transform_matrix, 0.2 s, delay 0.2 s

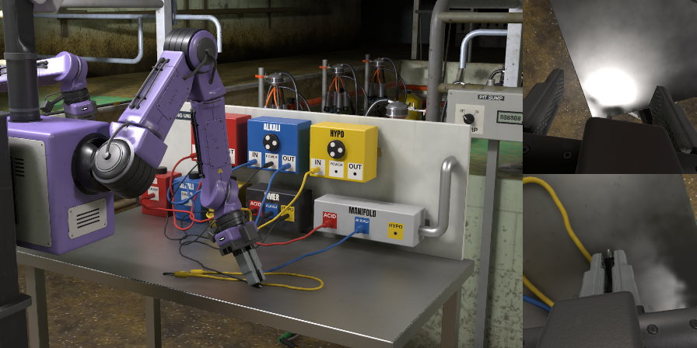R 329 -390 22, -8 -51 -86, -99 16 -1, 11. L 425 196 252, 15 -8 -98, -43 -90 0, 94. Base. Camera -1011 -1203 610, 84 50 -22, 51 -86 0
right matrix: -0.137 -0.988 -0.076 0.329 -0.845 0.157 -0.512 -0.390 0.518 -0.005 -0.856 0.022; gripper: 0.011
left matrix: 0.888 -0.433 0.154 0.425 -0.426 -0.901 -0.078 0.196 0.173 0.004 -0.985 0.252; gripper: 0.094
base: 0.000 0.000 0.000

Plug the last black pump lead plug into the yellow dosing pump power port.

right matrix: -0.113 -0.991 -0.065 0.333 -0.858 0.130 -0.497 -0.390 0.501 -0.001 -0.865 0.040; gripper: 0.000
left matrix: 0.888 -0.433 0.154 0.425 -0.426 -0.901 -0.078 0.196 0.172 0.004 -0.985 0.252
base: 0.000 0.000 -0.001
